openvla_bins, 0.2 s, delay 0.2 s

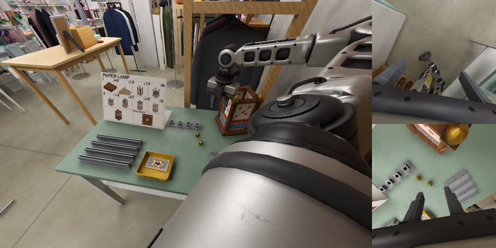R 143 -74 554, 1 71 70, 83 39 -40, 42. L -410 355 -12, 0 71 71, -20 -69 69, 110. Base. Head -50 45. Camera 574, 0 -71 -71

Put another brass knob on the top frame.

118 152 145 128 71 71 97 128 128 128 128 128 128 255 128 128 128 128 128
